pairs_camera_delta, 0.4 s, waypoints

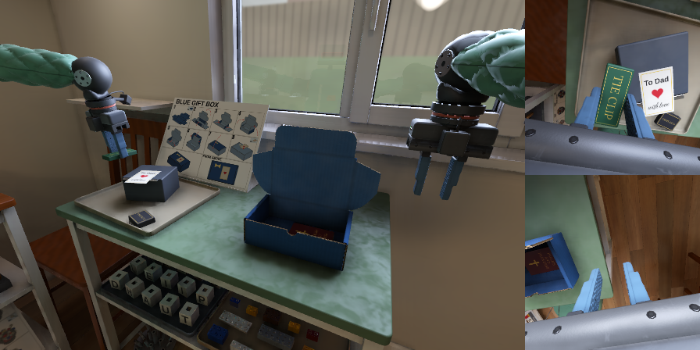R 307 27 454, -2 93 38, 92 17 -35, 32. L -419 -67 729, 5 87 48, 87 20 -45, 34. Base. Camera 1121, 2 -93 -37

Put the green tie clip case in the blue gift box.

R: position x=+1 y=+1 z=+0 rotation rx=+0.0 ry=+0.0 rz=+0.1 | L: position x=+137 y=+20 z=-56 rotation rx=-0.3 ry=-2.0 rz=-0.7 grip=-12 | base forward=+0 left=+0 turn_left=+0.1
